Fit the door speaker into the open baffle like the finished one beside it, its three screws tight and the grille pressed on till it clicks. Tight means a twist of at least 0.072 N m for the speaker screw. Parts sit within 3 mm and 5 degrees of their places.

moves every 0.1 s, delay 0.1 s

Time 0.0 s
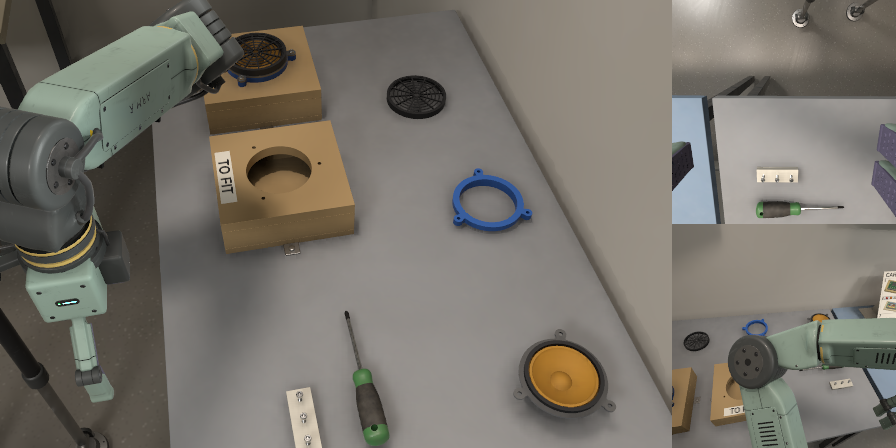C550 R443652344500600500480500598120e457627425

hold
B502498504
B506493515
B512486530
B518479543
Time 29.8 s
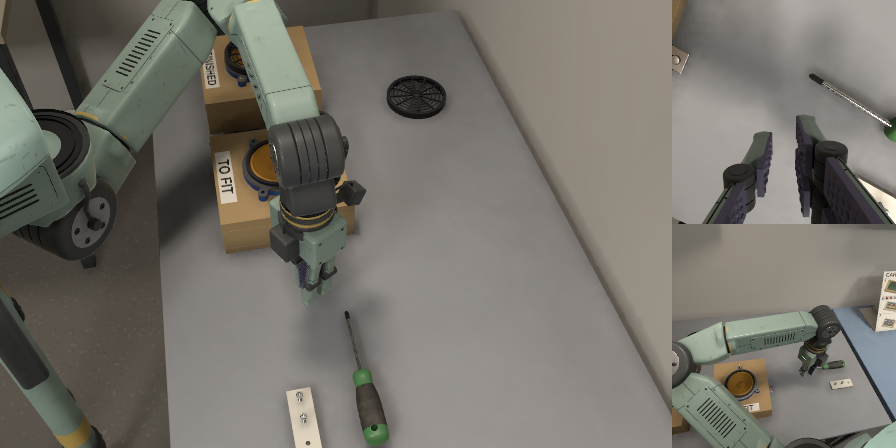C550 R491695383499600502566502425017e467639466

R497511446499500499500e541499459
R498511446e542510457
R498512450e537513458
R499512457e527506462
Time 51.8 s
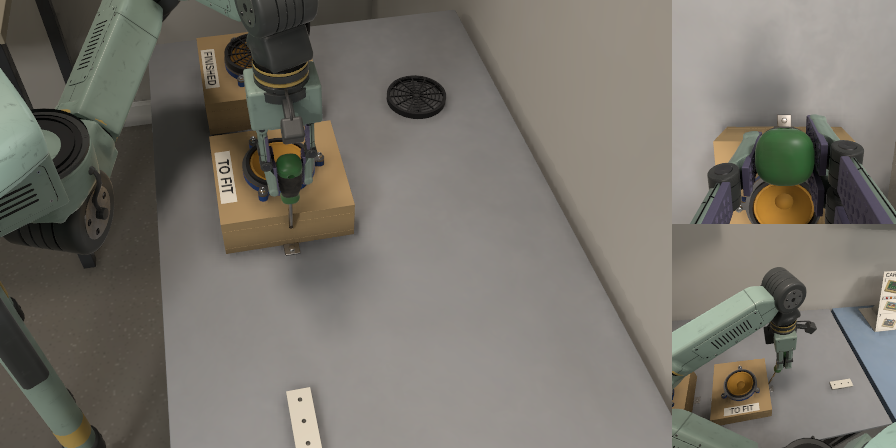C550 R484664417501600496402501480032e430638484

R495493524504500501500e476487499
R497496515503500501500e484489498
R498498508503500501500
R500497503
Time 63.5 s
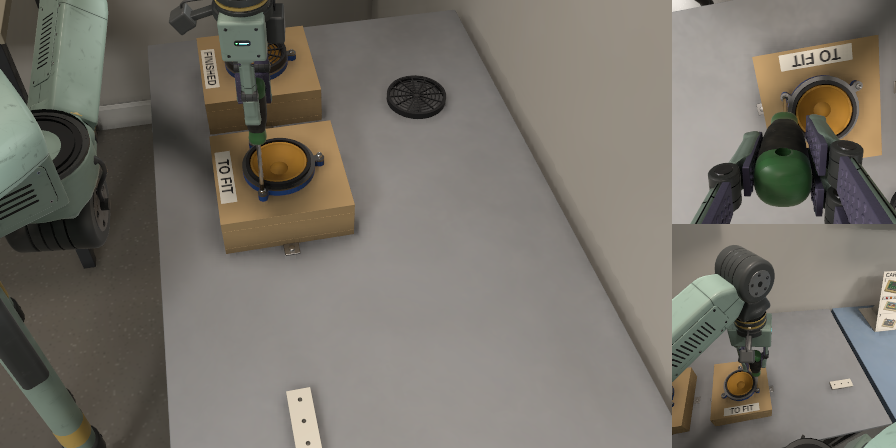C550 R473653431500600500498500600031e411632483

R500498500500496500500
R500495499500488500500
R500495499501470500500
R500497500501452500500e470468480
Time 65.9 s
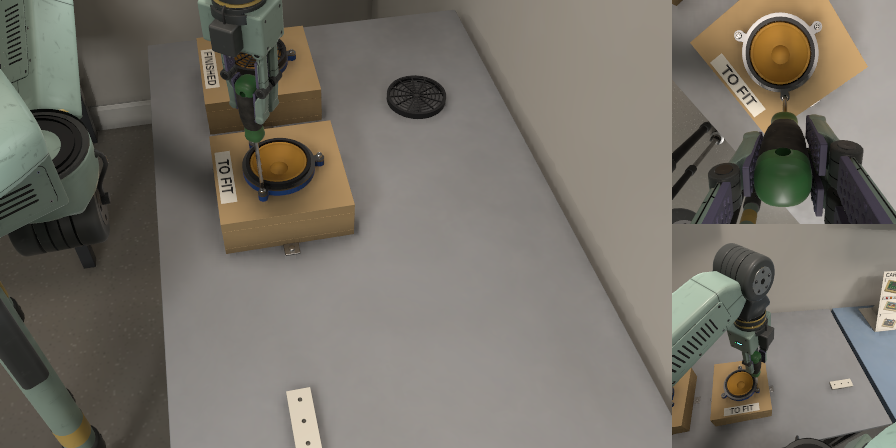C550 R472652432500600500598500479031e399620476

R500502499500467500500e503504503
R500505500500492500500
R500504501500522500500
R500501501500547500500e522525518
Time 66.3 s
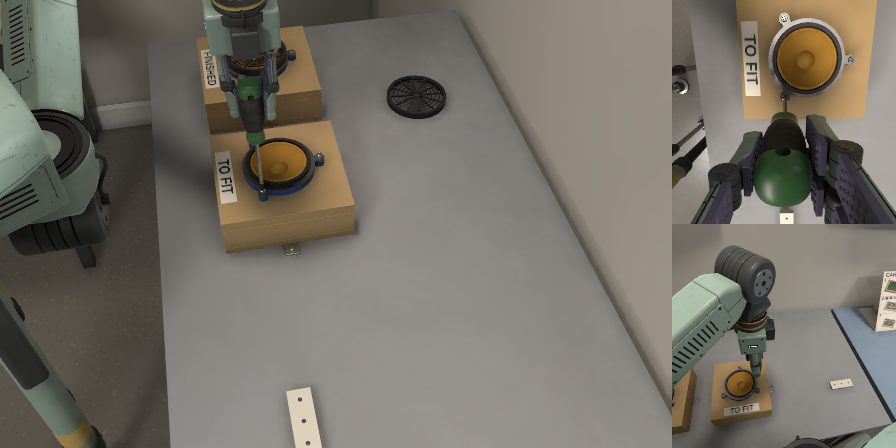C550 R472653431500600500599500513031e402624479

R501501501500557500500e524525516
R501501501500559500500e513515509
R500501501500559500500e507509505
R500501501500559500500e502505503
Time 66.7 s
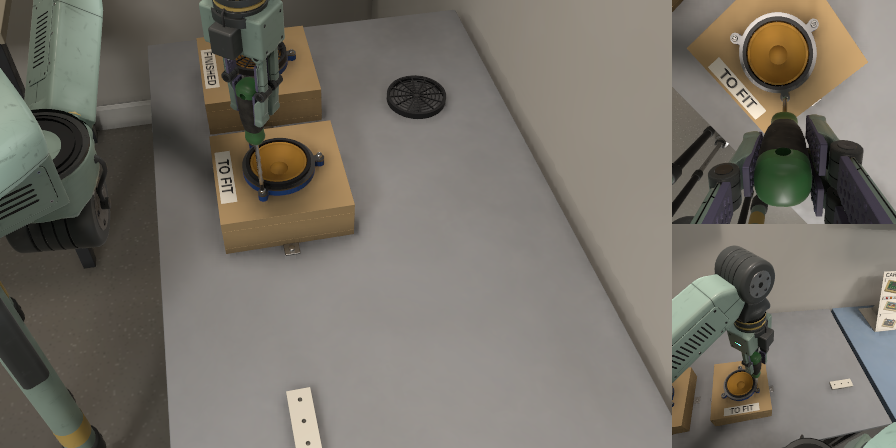C550 R472653432500600500576500435031e409631483

R501501501500560500500e500501501
R501501500500559500500e499499500
R501501500500559500500e498498499
R501501500500558500500e500501500
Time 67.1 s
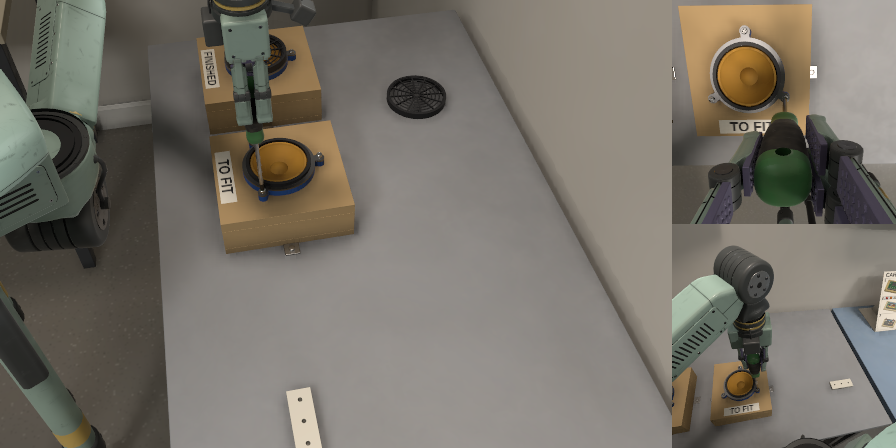C550 R473653432500600500486500401031e409631483

R501501500500559500500e502503501
R501501500500559500500e501501501
R501501500500558500500e499499500
R500501499500558500500e498498499
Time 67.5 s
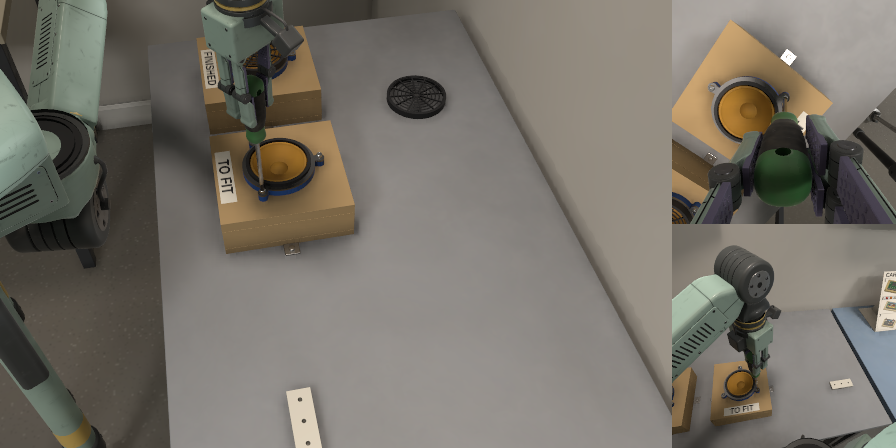C550 R473653432500600500415500448031e410632483

R500501499500559500500e501502501
R500501499500560500500e502502501
R500501500500560500500e501501500
R500501500500559500500e499499499
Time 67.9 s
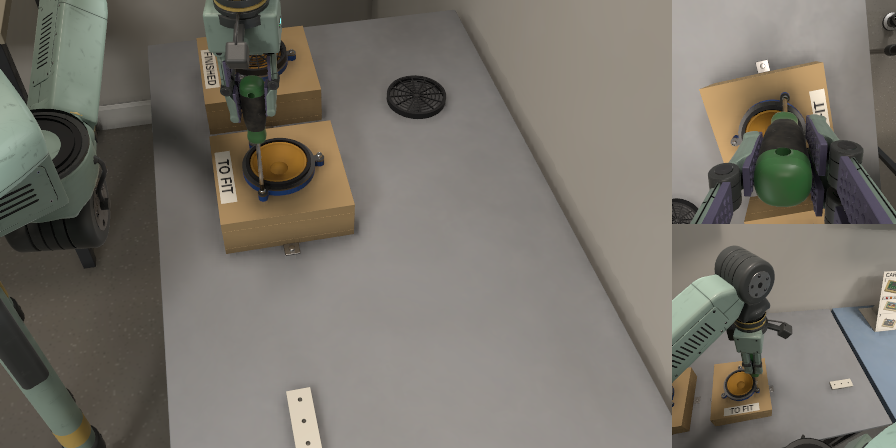C550 R473653431500600500406500535031e410632483

R500501499500558500500e498498499
R500501499500558500500e501500500
R500501499500559500500e503502501
R500501500500554500500e502502501
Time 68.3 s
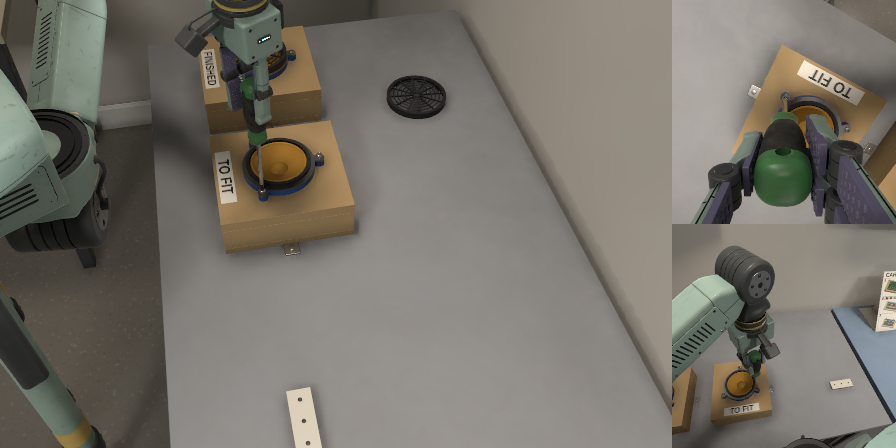C550 R473653431500600500468500595031e411632483

R500501500500534500500
Re500502501
hold
hold
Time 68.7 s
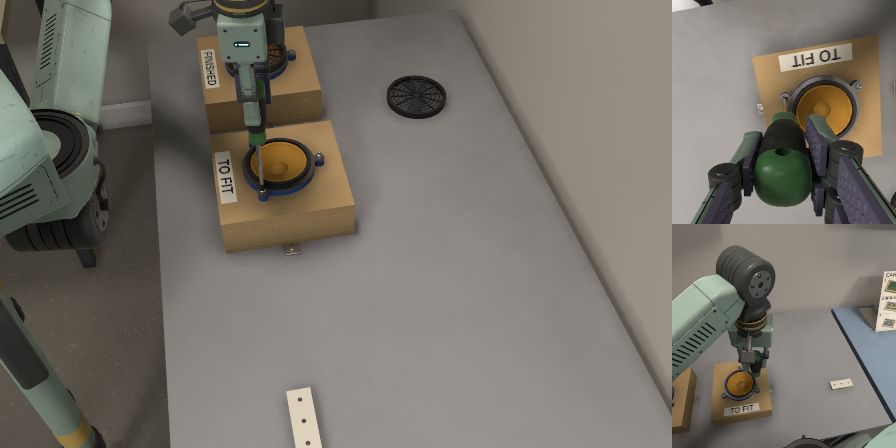C550 R473653431500600500497500600031e411632483

R500498500500496500500
R500495500500489500500
R500495500500470500500
R500497500500452500500e469468480
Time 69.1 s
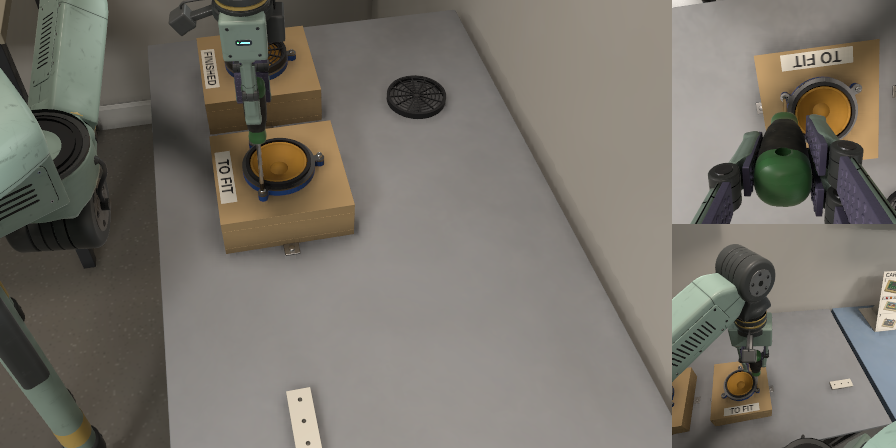C550 R473652431500600500476500597031e408628481

R500499500500443500500e473472481
R500500500500442499500e488488491
R501500501500442499500e498500499
R501500501500442500500e499500499
